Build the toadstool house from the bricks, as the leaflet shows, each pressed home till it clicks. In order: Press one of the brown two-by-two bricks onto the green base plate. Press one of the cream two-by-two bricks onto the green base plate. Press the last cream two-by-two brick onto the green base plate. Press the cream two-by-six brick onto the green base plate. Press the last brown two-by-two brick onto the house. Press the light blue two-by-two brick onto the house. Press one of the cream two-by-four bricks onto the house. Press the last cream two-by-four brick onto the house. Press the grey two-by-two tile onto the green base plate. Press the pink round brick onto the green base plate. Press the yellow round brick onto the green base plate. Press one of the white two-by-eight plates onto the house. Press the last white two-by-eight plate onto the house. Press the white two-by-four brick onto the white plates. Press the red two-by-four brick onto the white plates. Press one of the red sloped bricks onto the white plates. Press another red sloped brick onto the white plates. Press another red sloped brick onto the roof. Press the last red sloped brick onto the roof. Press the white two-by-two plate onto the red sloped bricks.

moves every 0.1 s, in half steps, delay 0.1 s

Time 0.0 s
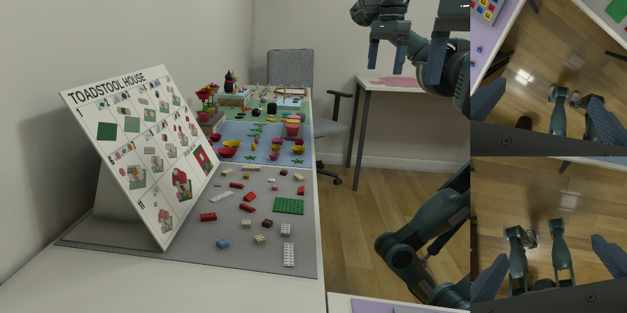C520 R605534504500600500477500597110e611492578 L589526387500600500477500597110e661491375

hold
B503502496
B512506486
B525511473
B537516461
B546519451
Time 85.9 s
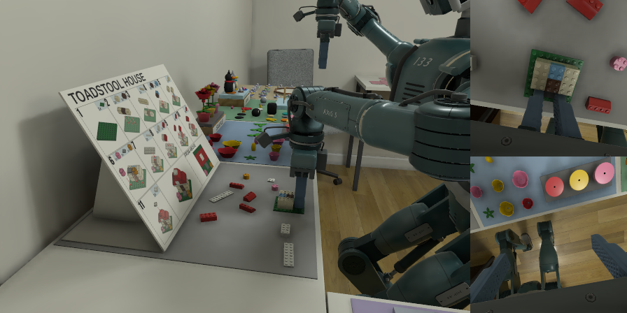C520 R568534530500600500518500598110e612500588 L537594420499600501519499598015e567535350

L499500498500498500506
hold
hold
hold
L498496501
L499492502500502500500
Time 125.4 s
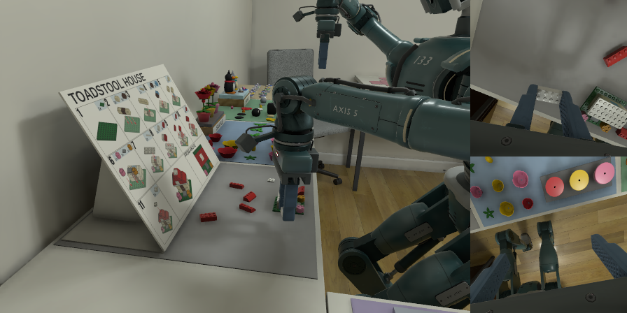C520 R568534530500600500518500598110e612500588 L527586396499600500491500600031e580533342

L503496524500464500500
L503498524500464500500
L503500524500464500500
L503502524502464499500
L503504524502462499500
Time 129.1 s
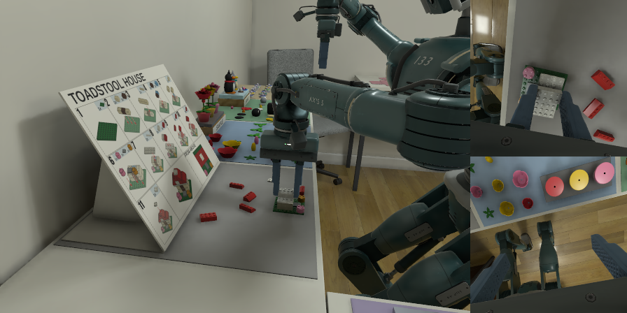C520 R568534530499600500518500598110e612500588 L529588419500600499402500519031e564533353

L498528501502500499500
L496526501510500497500
L496526501510500497500
hold
hold
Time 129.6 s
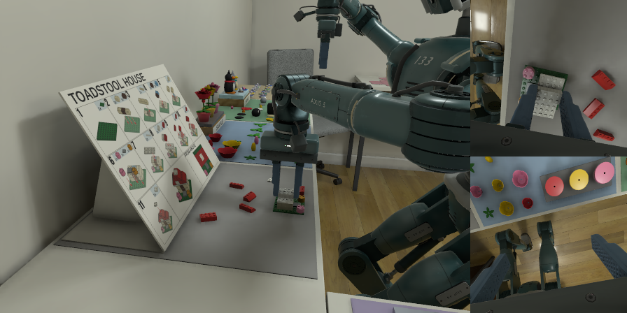C520 R568534530499600500518500598110e612500588 L529588419500600502402500519031e565534352

L498514501
L498504501502500499510e502494499
L496500501502500499506
L498500501
hold
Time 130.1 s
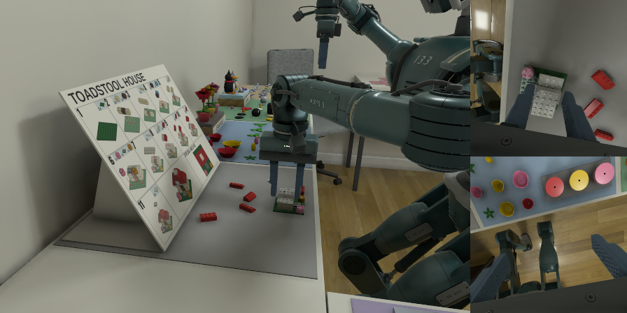C520 R568534530500600500518500598110e612499588 L529589419500600502402500519037e565533352

L500496500
L500484500
L496472499500500500504
L471474492500490500500
L443484483498480501500
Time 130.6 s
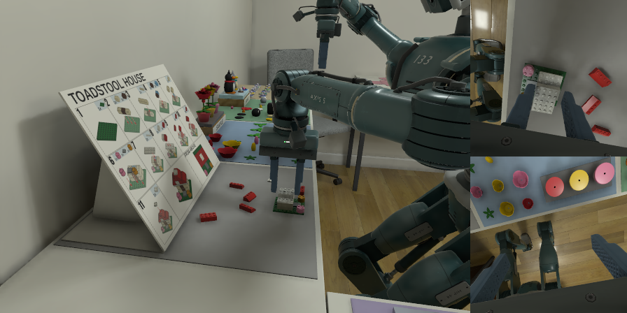C520 R568534530500600500518500598110e612499588 L529585419500600503402500519037e565532351

L423494476498476499500
L413502472500476500500
L411506471500474500500
L411506471500474500500e471496531
L411512473500476500500e467498536
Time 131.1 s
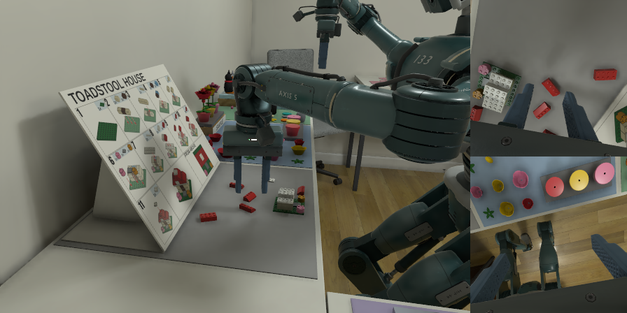C520 R568534530500600500518500598110e612499588 L508584412501600502400501498041e560532356

L414518474498476501500e469502538
L436532480498476501500
L461538488499478502500
L484526494499486502500
hold
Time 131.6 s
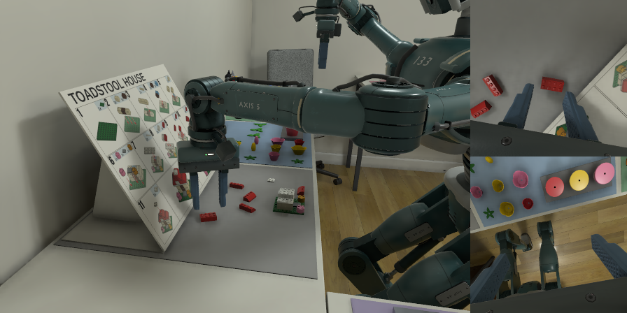C520 R568534530500600500518500598110e612500588 L490590406501600501403501475041e553533365

hold
L500500500
hold
L500506500
L502516499502498499500
L504520499
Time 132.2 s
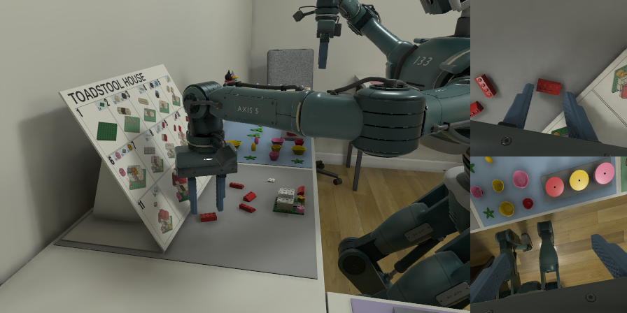C520 R568534530500600500518500598110e612500588 L489592406500600501404500473041e553534365

L502516499
L500510500
hold
hold
L500500500500500500460
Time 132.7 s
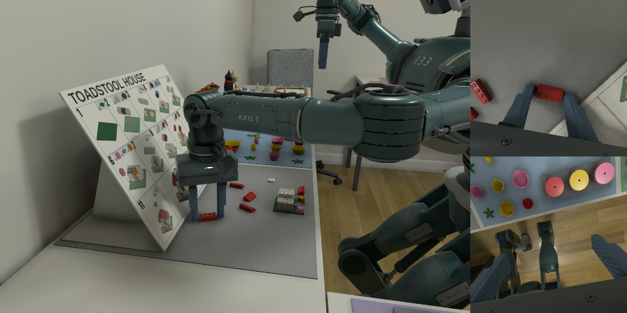C520 R568534530500600500518500598110e612500588 L489595405500600502404501472041e553535365

hold
hold
hold
L500496500
L500480500
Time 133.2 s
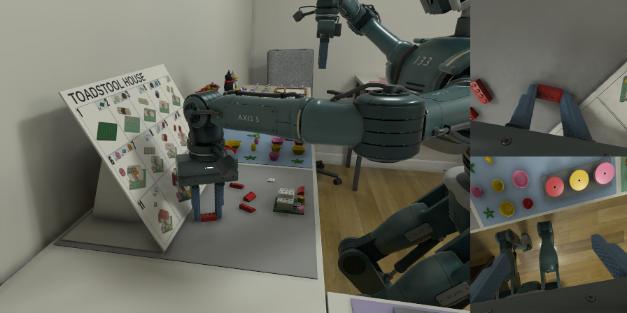C520 R568534530500600500518500598110e612500588 L489595405500600502404501472031e553535365

L503462503500502500500
L517448510500510500500
L537446515498520501500
L563462526498524501500
L583484537500526500500e528490467
